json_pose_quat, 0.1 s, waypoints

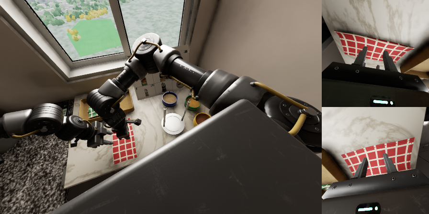R 378 30 59, 0 1 -100, -98 21 0, 45. L 396 118 60, -7 -32 -95, 98 -22 0, 45. Base. Camera 111 -35 643, 47 -27 -84, -50 -87 0
{"right": {"position": [0.378, 0.030, 0.059], "rotation": [0.001, -0.629, 0.777, 0.002], "gripper": 0.045}, "left": {"position": [0.396, 0.118, 0.060], "rotation": [0.102, 0.770, 0.616, -0.129], "gripper": 0.045}, "base": [0.000, 0.000, 0.000]}

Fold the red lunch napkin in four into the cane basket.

{"right": {"position": [0.378, 0.030, 0.058], "rotation": [0.000, -0.629, 0.778, 0.002]}, "left": {"position": [0.396, 0.119, 0.060], "rotation": [0.103, 0.769, 0.617, -0.130]}, "base": [0.000, 0.000, -0.001]}
